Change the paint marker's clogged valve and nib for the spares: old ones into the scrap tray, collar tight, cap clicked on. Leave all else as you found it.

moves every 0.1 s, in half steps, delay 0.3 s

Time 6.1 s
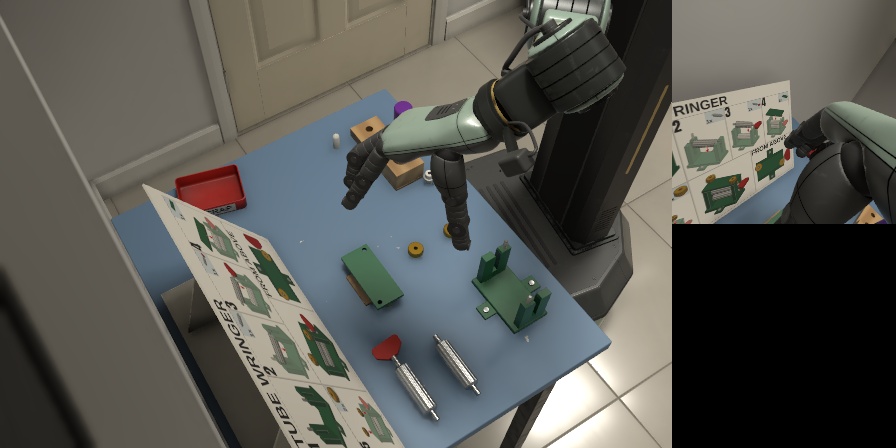C557 R512679368486596475412500547115t519487648i527625649m505626650r484626645e569672441

hold
B495500500
B484500500
B470500500
B462500500
B461500500
B468500500
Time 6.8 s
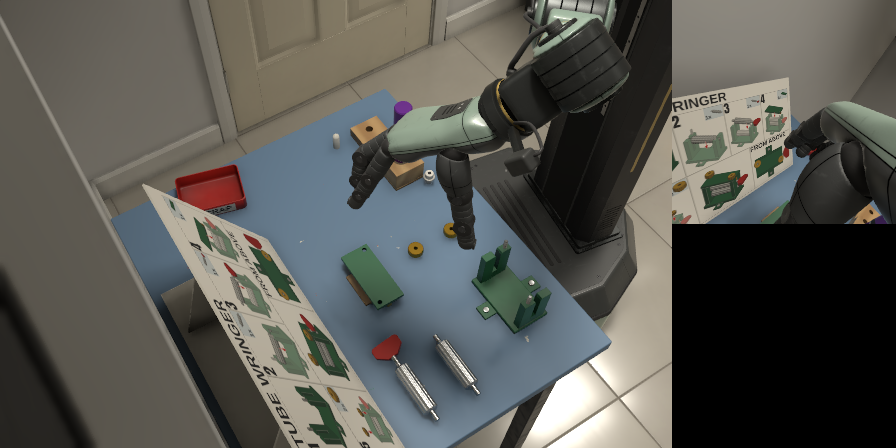C557 R515679370487596475412500547115t519487648i527625649m505626650r484626645e572672442

B482500500
hold
hold
hold
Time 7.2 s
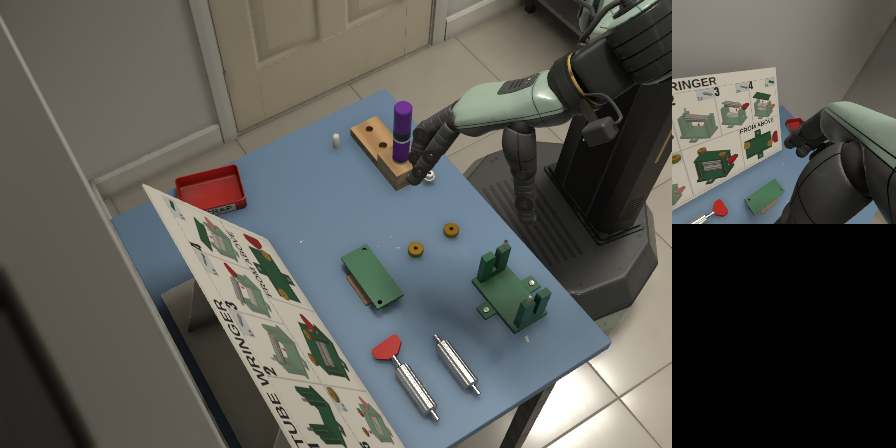C557 R533678376486596475412499547115t519487648i527625649m505626650r484626645e588672448

hold
hold
hold
hold
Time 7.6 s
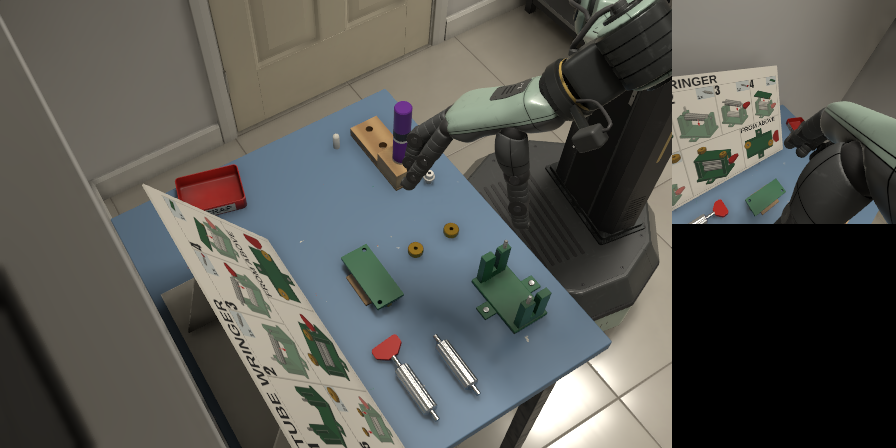C557 R530679375487596475412500548115t519487648i527625649m505626650r484626645e588672448

hold
hold
hold
R503494501
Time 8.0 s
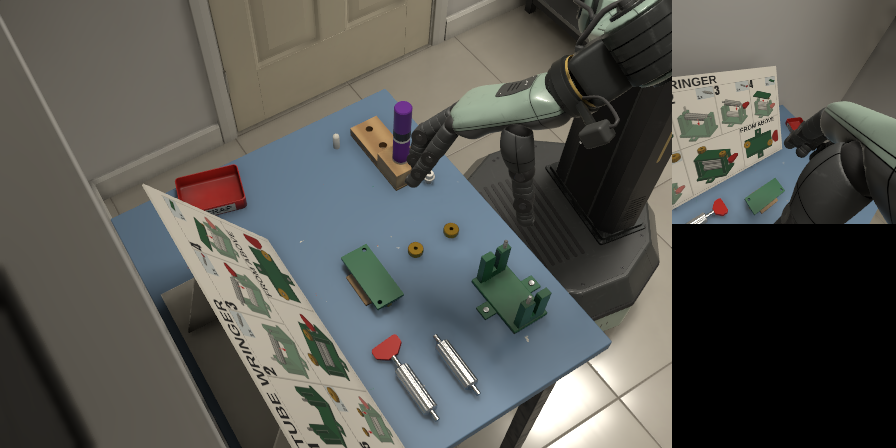C557 R531679376486596475412500547115t519487648i527625649m505626650r484626645e588672448

R500482500e500482500
R498466501e500466500
R498454501e499458498
R501454502e499458498
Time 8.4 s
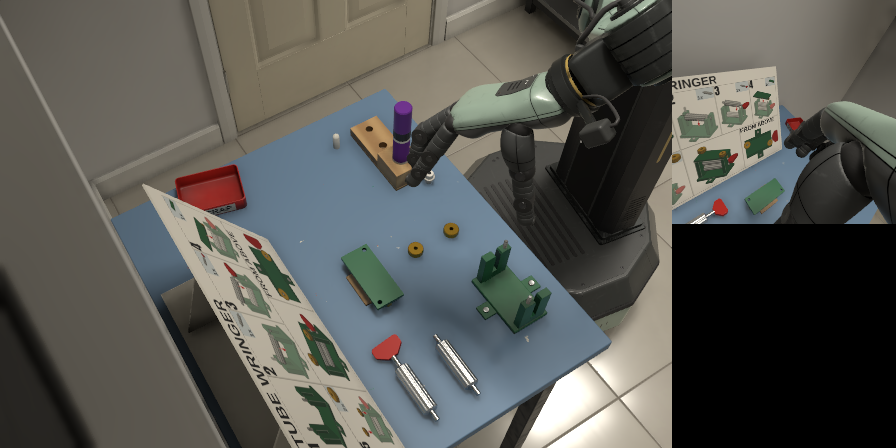C557 R531678376486596475412500547115t519487648i527625649m505626650r484626645e588671448

R501458502e500460500
R500472500e501466504
hold
hold
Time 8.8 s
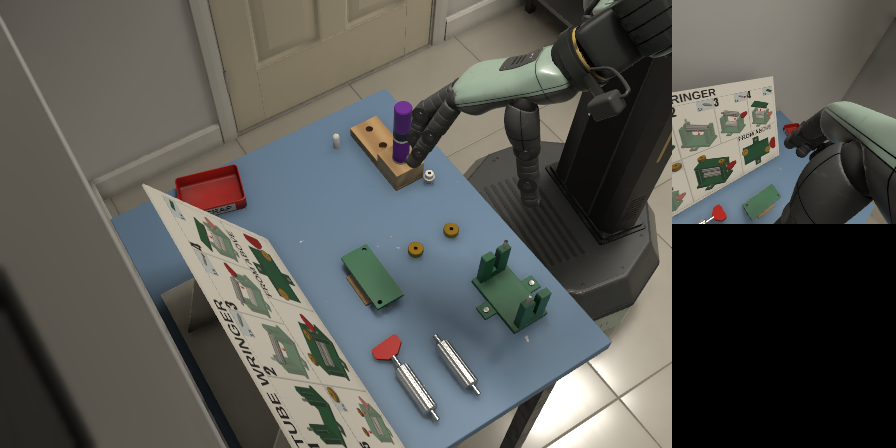C557 R531667376486596475412500547115t519487648i527625649m505626650r484626645e588661448

R500500500
hold
hold
hold
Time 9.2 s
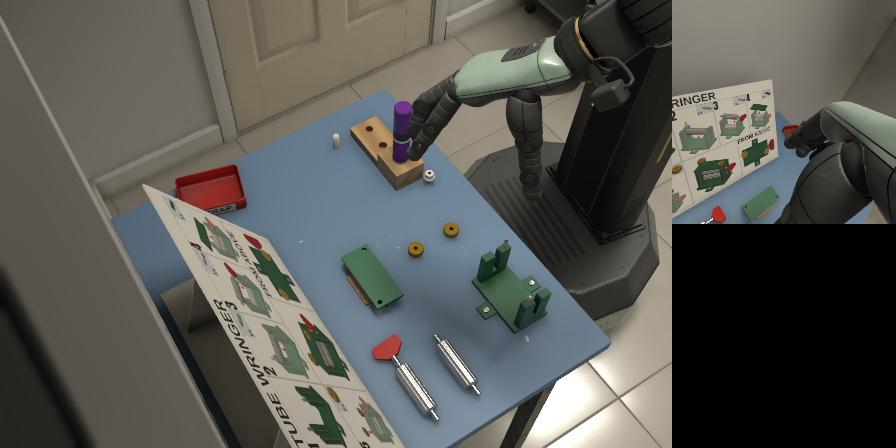C557 R531666376487596475412500547115t519487648i527625649m505626650r484626645e588659448

Ri498500500m500490500r500497500
Ri496500500m500464493r500471500
Ri494500499m501438469r501436480
Ri494500499m502444451r502433450
Rm504469452r503459443
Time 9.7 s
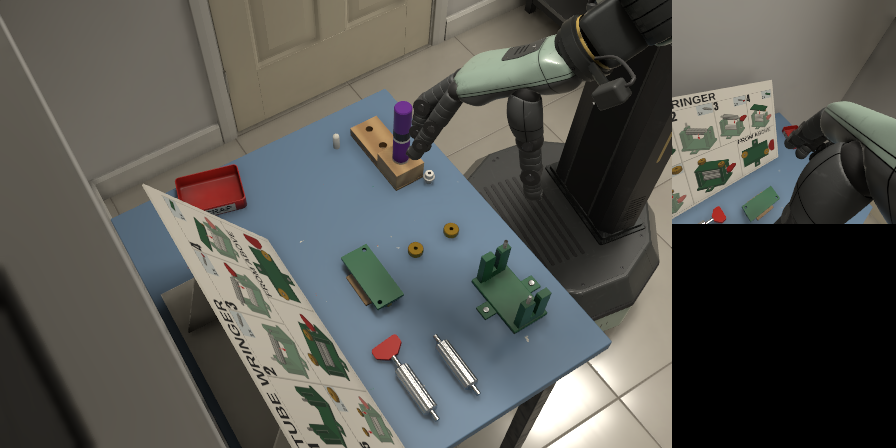C557 R531665376486596475412500547115t519487648i526625649m505618650r484623646e588659448

Rr502487462
hold
Rm500499497r500500493
R499500503t500501500i500492502m500500498r500501495
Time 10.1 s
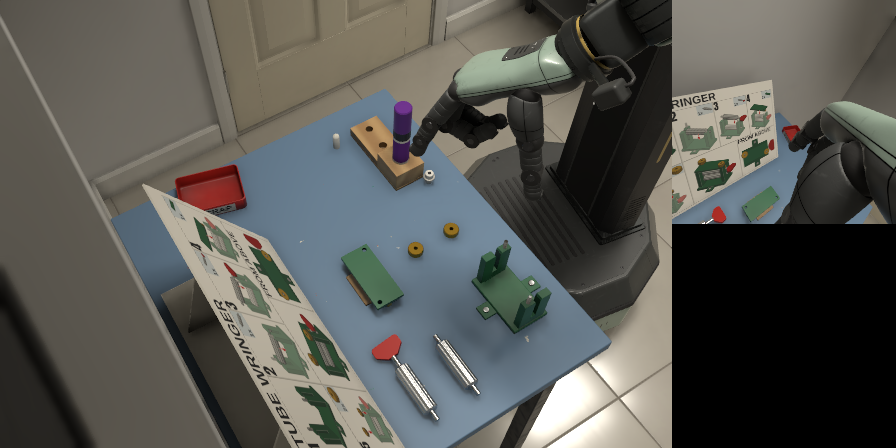C557 R531665376486596475412500548083t520487647i519625648m508554596r486549591e588659448

R497506517498498501500t500504501i500489502
R493516533497494502500t500507501i500487501
R488526554492490503500t500510501i500489500
R483532572491488504500t500511500i500490500
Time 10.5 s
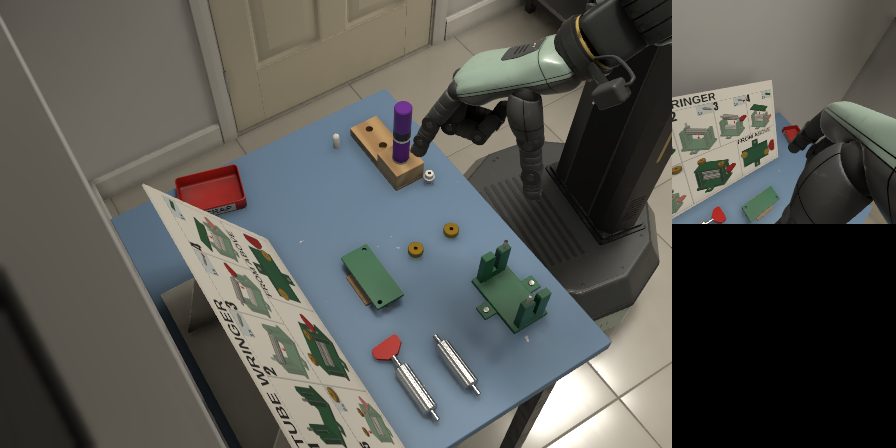C557 R531665376486596475412500547079t520488648i519620649m508553590r487548580e588659448

R481536583489484505500t500511500i500490500
R480538585486480507500t500510500i500490500
R480538588484478506500t500510500i500490500
R481538587483476504500t500511500i500490500
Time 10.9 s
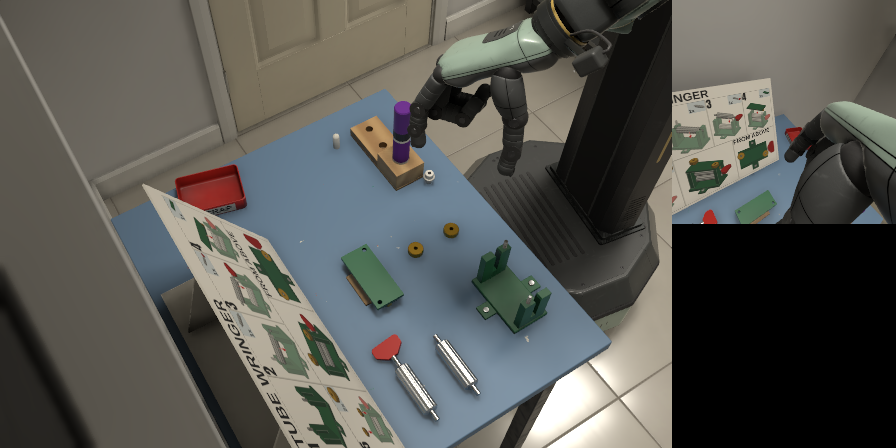C557 R528671389486594468408500540059t520501649i519605650m508553590r487548580e588670460

R480538585482474505500t500511500i500495500
R479540587480474506500t500510500i500496500
R479538584481476503500t500504500i501494500
R481536580481476501500t500499500i500499500
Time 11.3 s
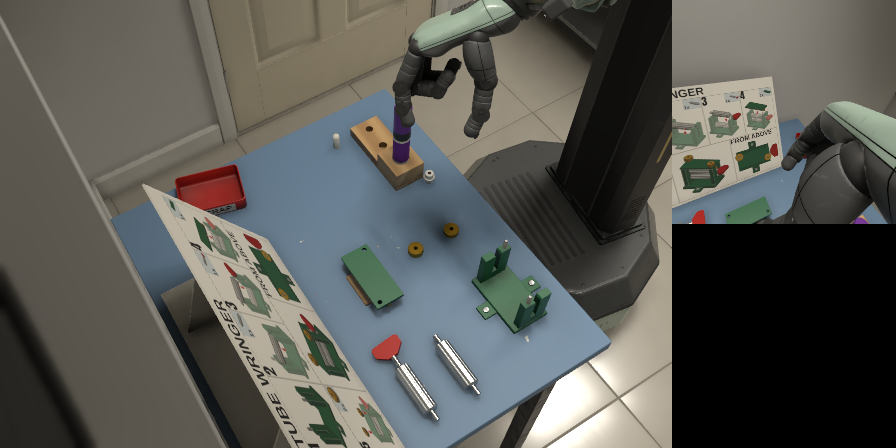C557 R523680407490588454402500522039t520514649i519592650m508553590r487548580e590685485

R482534574481478501500t500501500i499500500
R482534570482480502500t500501500i500499500
R482534567484480501500t501516497i502484497m500500498r500500498
R484534566484482498500t500502500i500501500m500500501r500499500
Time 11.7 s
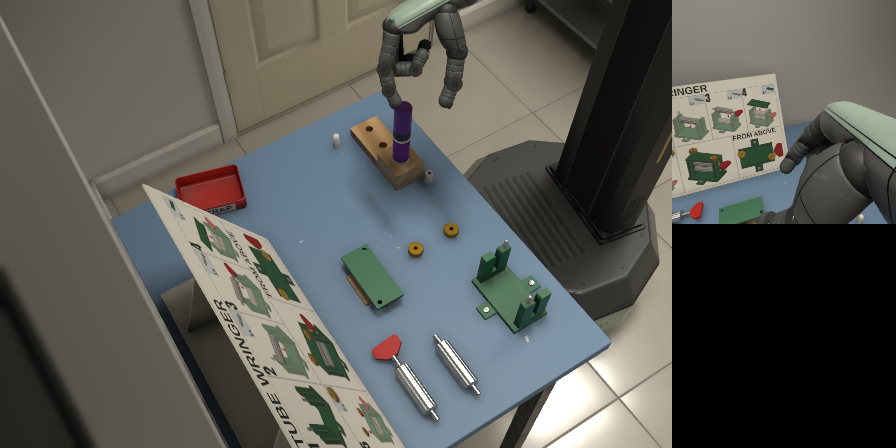C557 R519688425499580441400501502032t520519649i520588650m508553589r487548580e598693510

R483534564484482498500t499500500i499505500m500500501r500500501
R481536565486482497500t499495501i499508501r500500501
R482540570486482497500
R482542570486482497500
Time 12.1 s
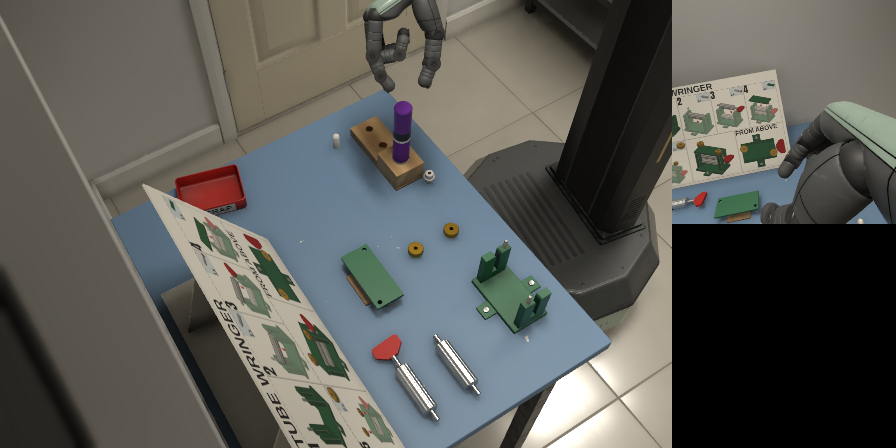C557 R515695440509572431401500487023t520526648i520584649m508553589r487548579e607694521

R484546566489484498500
R487548557491488497500
R496542529493492497500
R502532499
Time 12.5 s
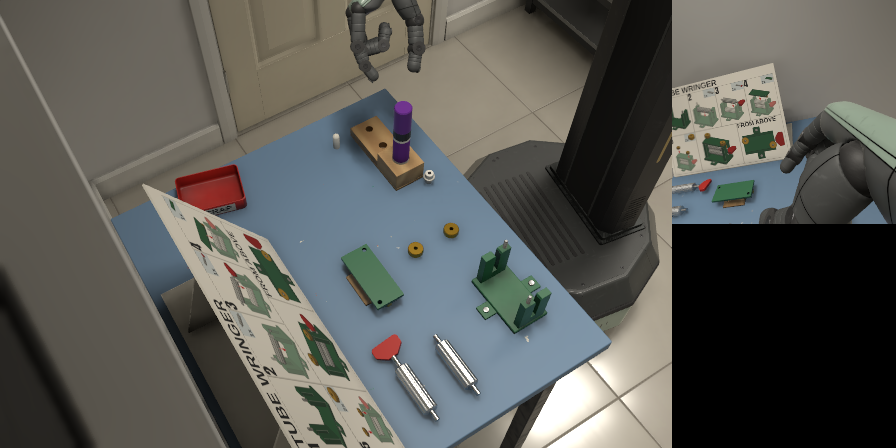C557 R512703455521564426404500473028t519523649i520588650m508553590r487548580e610695523

R503518491
hold
R502500499
hold
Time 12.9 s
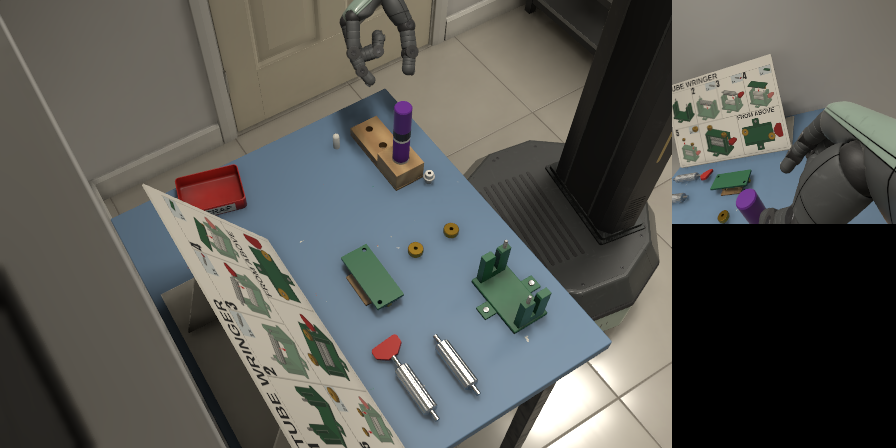C557 R511712460525561425405500468028t519523649i520588650m508553590r487548580e609695523

R500500500500498500500t500502500
R504506492i500499500
R508514483t501513498i501488498m500500498r500500498
R510520479t500502500i500499500m499500500r500501500
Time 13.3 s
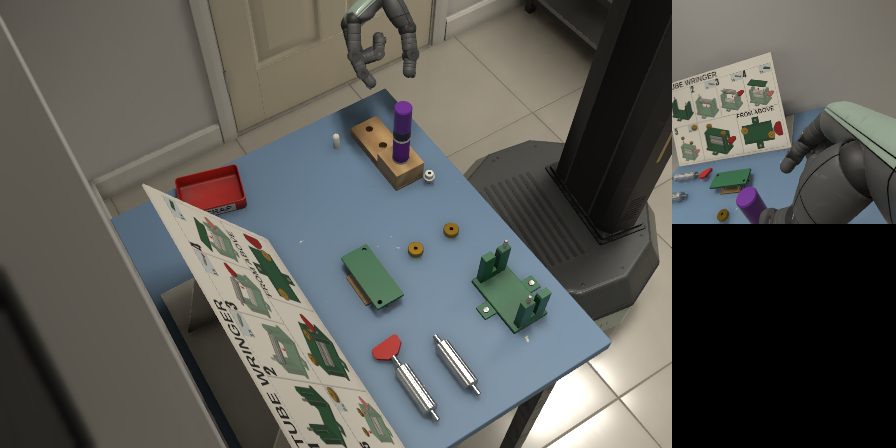C557 R511712460525561425405500468028t519523649i520588650m508553590r487548580e609695523

R512522478t500506499i500495499m500500499r500500499
R512524475t499495501i499504501m500500501r500500501
R510522476t500496501
R508522476
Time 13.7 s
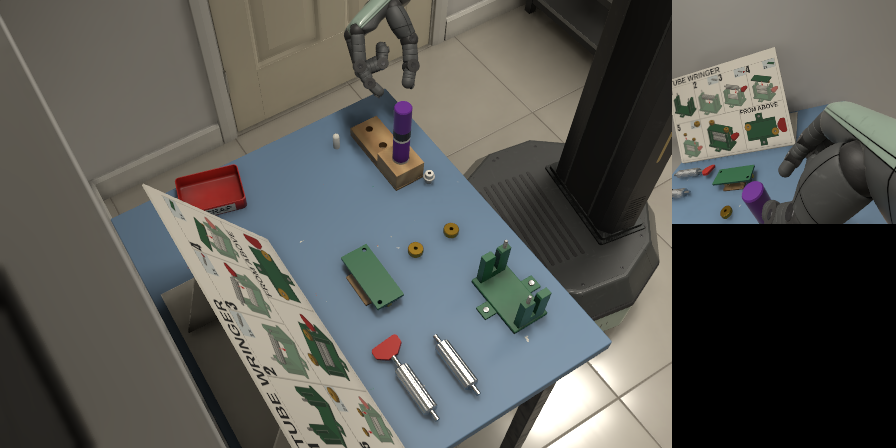C557 R513715456526561425406500467019t520530648i520583649m508552589r487549579e610695523

R508522476
R508518480
R506514484
R503508491
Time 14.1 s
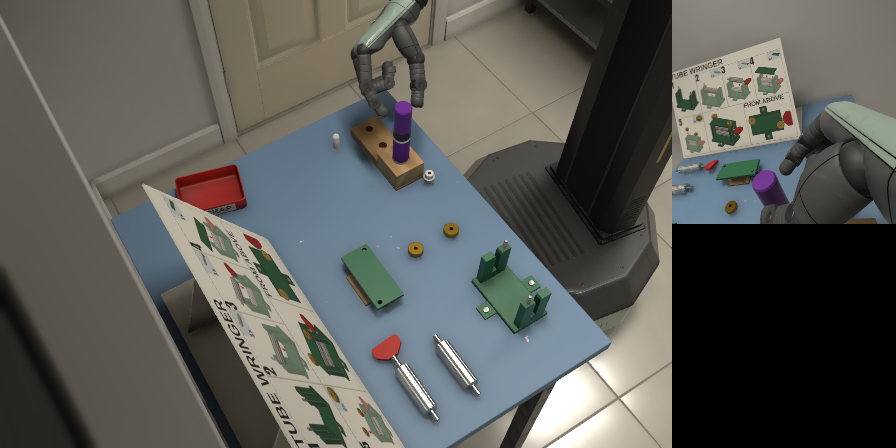C557 R515720450526561425406500467023t520527649i520586650m508552589r487548580e612695523

hold
hold
Rt500504500i500497500
Rt500506500i500495500
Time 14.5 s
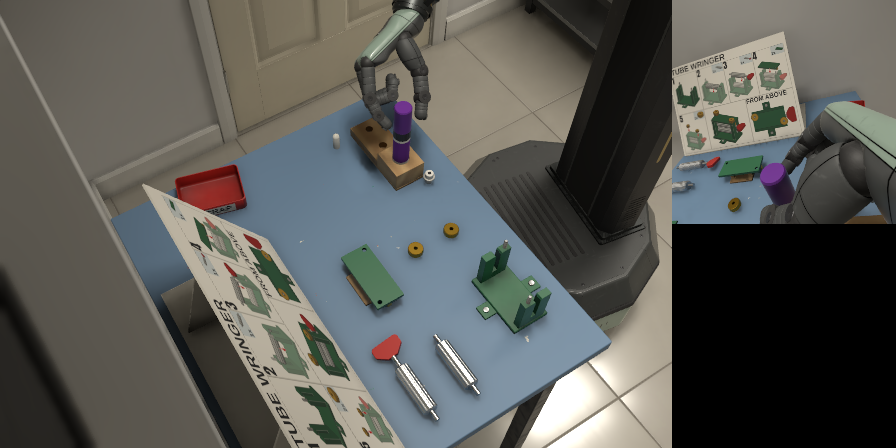C557 R516723447526561425405500467023t520527649i520586650m508552590r487548580e612694523

Rt500506500
Rt500505500i501495500
Rt500505500i501495500
Rt500505500i501495500
Rt500504499i500496499
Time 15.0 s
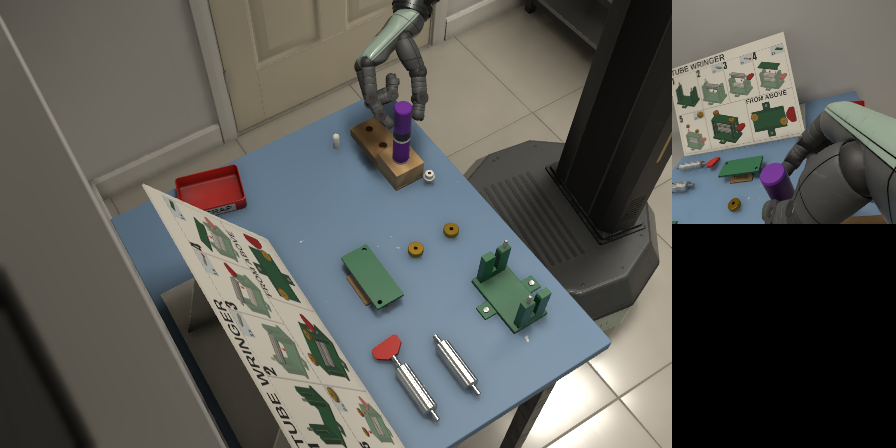C557 R516723447526561425405500467014t520533649i520581650m508552589r487548580e613694523

Rt501518494i502482494m500500497r500500498
Rt503532487i505469487m500500496r500500496
Rt504538484i507463484m500500496
R500500500t505537484m500500496r500500496
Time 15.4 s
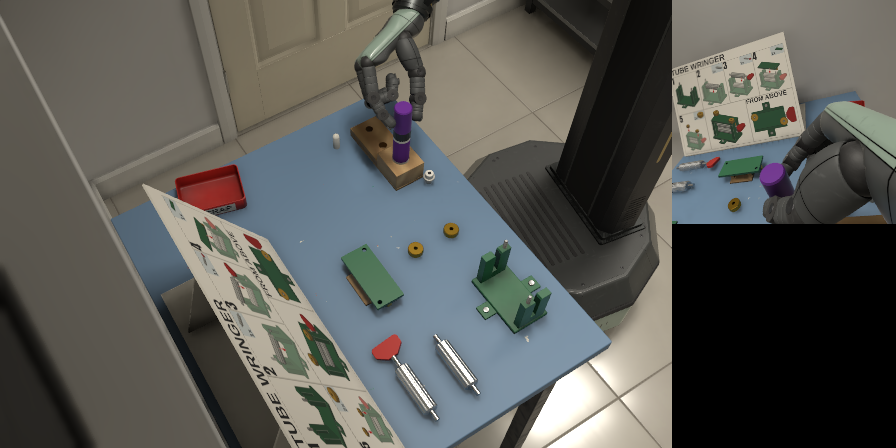C557 R516723447526561425405500467011t520535649i521578650m508552589r487548580e613694523

Rt505537484m500500496r500500497
Ri507463483m500500496r500500497
Rm500500496r500501497
hold
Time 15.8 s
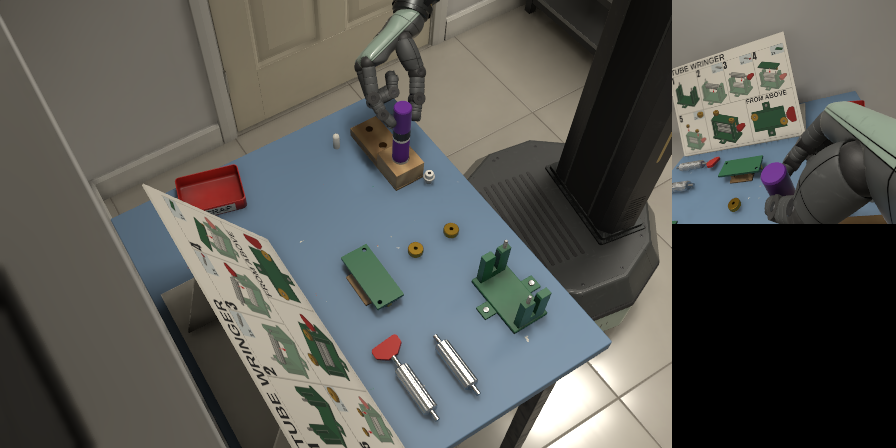C557 R516723447526561425405500467009t519538648i521578650m508553583r487549574e613694523

R497500499501500497500m500500497r500501497
R493500497503500493500m500500497r500501497
R488500496503500491500
R481500493503500493500m500501498r500501498
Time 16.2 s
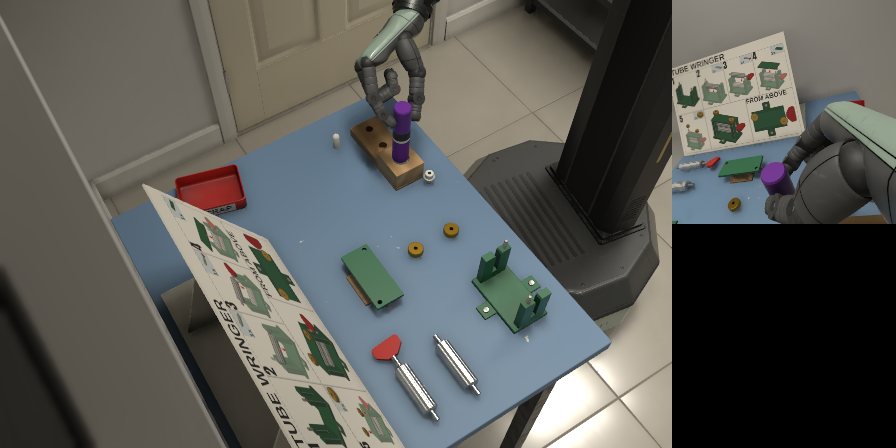C557 R516723447526561425405500467008t519538648i521578650m508553579r487550571e613694523

R482498495501500494500
R488492496
R491488497500502500500
R491484497t506539484i507465485r500501500
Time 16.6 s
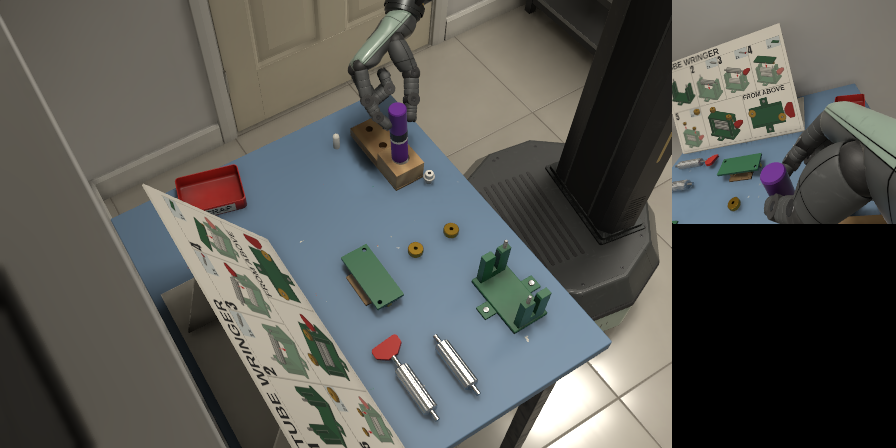C557 R514723447530561426406507467010t520536648i521576649m508553576r487551568e608694522

R492486498
R493488497
R497488499499500503500
R506488501499500506500
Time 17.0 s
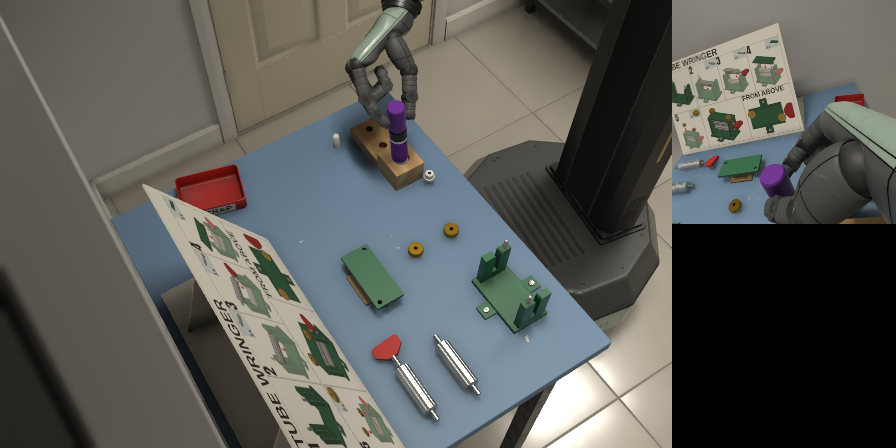C557 R513721447530561427406508468010t519536648i521576650m508554576r487552567e607694522

R514488503497502509500
R518488505495500511500
R515488504497500509500
R507492503
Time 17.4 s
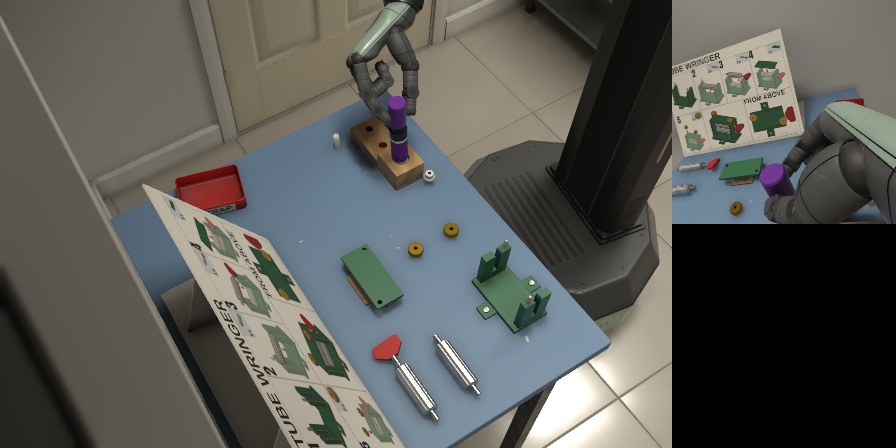C557 R514719447529561426406505468010t519536648i521576650m508554576r487552567e608694522

hold
hold
hold
hold
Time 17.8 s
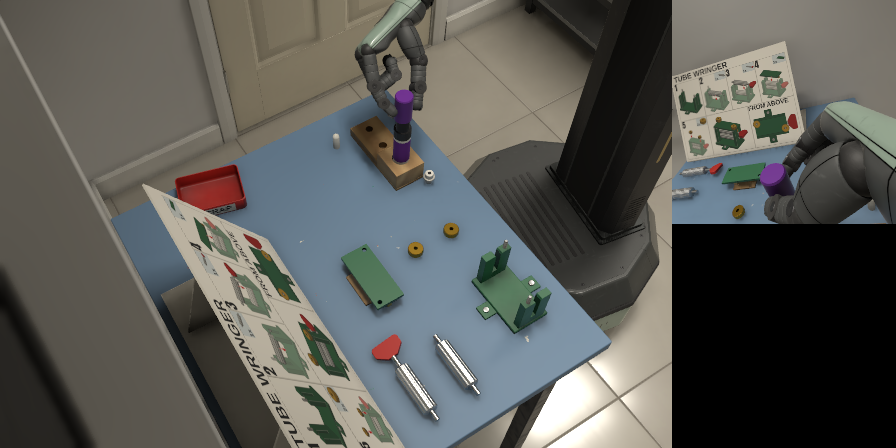C557 R516717448525561425405500468010t519536648i521576650m508554576r487552567e613694523

R500482500
R497468499
R477468491500502500500
R454480482500506500500
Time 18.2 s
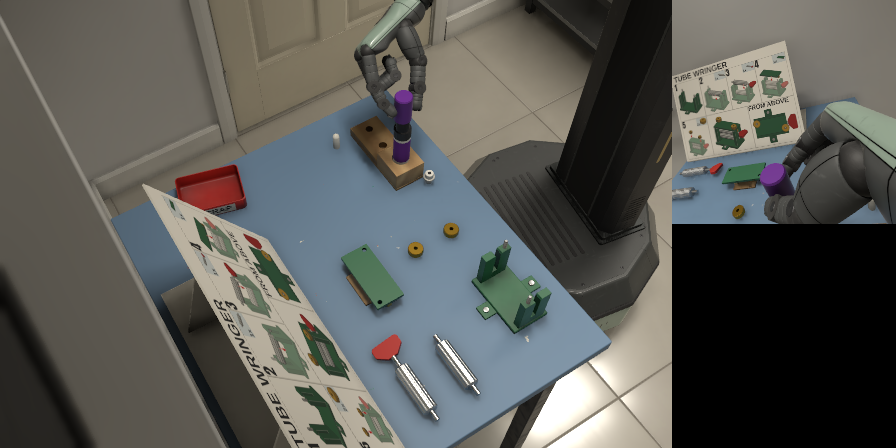C557 R516717447525561425405500468010t519536648i521576650m508554576r487552567e612694523

R434508474500510500500
R422536470500514500500
R422556470500518500500
R431568472500522500500
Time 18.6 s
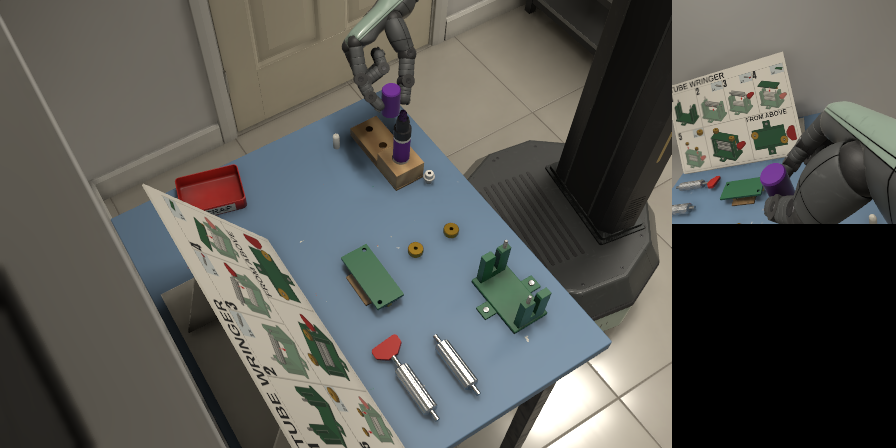C557 R509711445523561424404500471010t519536648i521576650m508554576r487552567e607694522

R441578477499522503500
R448584480499522503500
R456586484501520502500
R465586487501518502500
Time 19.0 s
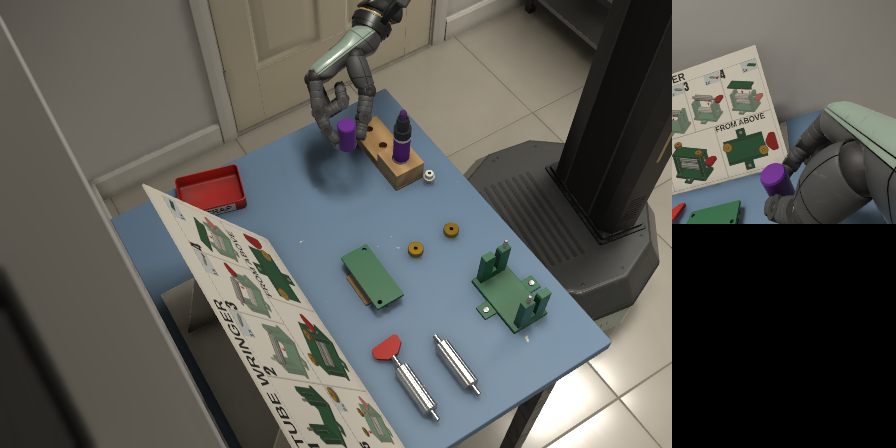C557 R492724438513561422401501483010t519536648i521576650m508554576r487552567e597694518

R478578493501514502500
R488566496503510501500
R496550501
R499532503
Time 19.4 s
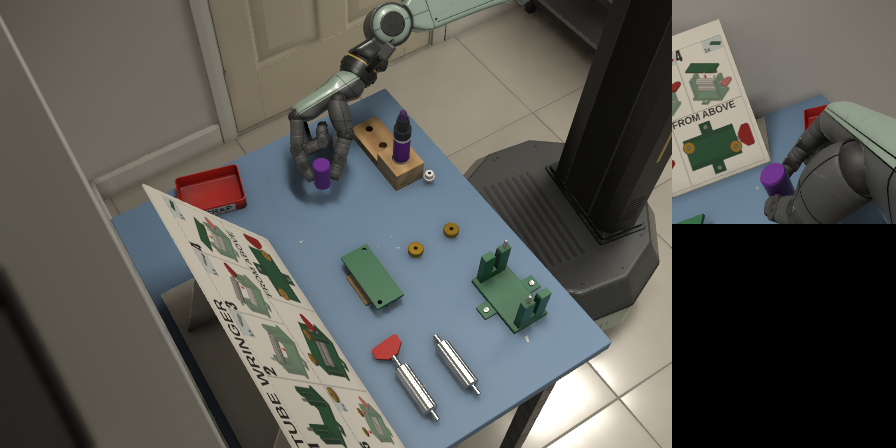C557 R483743434503560420400500496010t519536648i521576650m508554576r487552567e590692515

R501516502
hold
hold
hold
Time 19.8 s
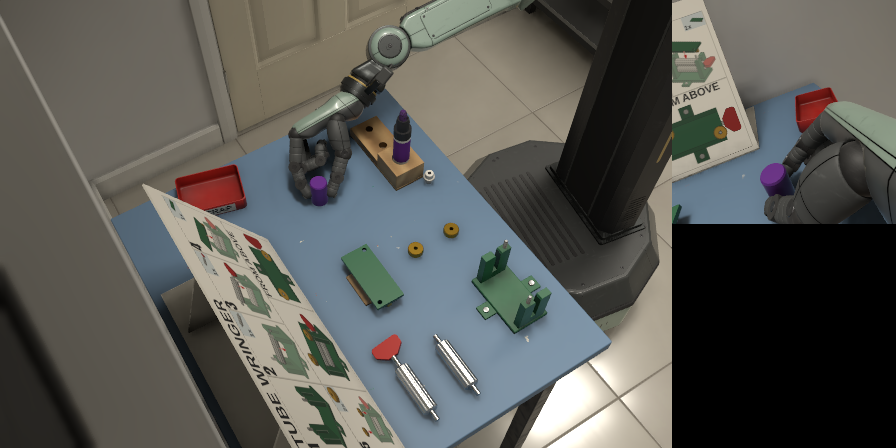C557 R482752434501561421400500499010t519536648i521576650m508554576r487552567e586691513

Rt503520494i503481494
Rt500501500i500499500
Rt500499500i500501500
hold
Rt500500499
Rt500499500i500500499
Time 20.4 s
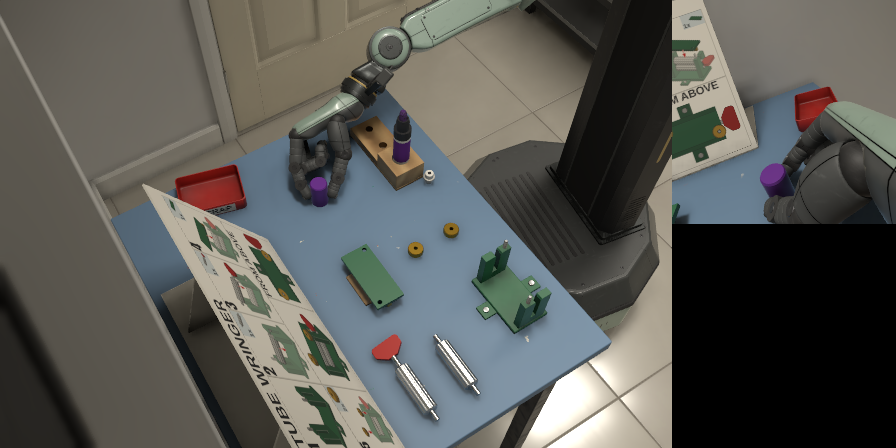C557 R482752434500561421400500499012t519535649i520578650m508554576r487552567e586691513

Rt500496500i499504500m500500501r500500501
Rt501491500i499509500m500499506r500498505
Rt501491500i499510500m500498509r500497508
Rt500495500i499505500m500498509r500497508
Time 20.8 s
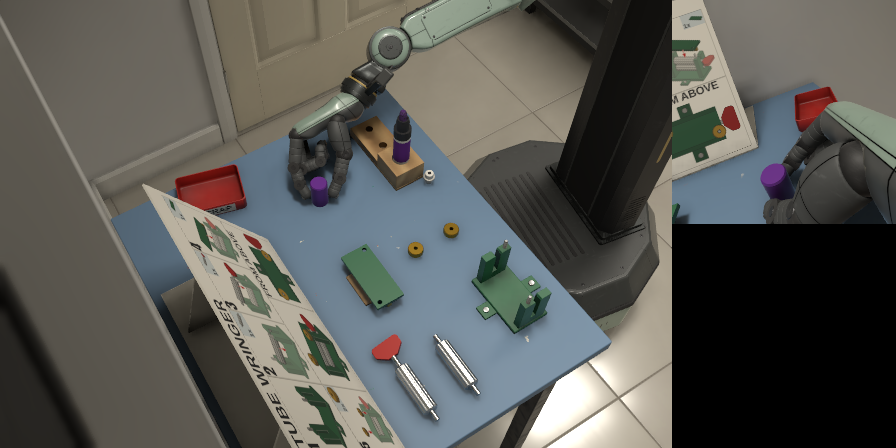C557 R482752434500561421400500499015t519532649i520580650m508554576r487552568e586691513

Ri500501500m500500507r500499506
Rr500500504
hold
Rm500501502
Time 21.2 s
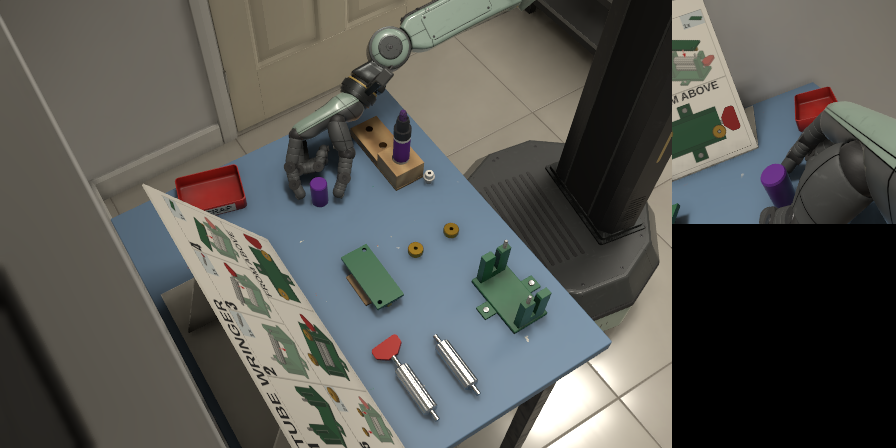C557 R482752434500561421400500499027t520524648i519589650m508551586r487548576e586691513

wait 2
R500486514t500503500i500497500
R502470532t500505500i500495500
R511454545500496500500i500495500
R519440550498490501500t500504500i501495500
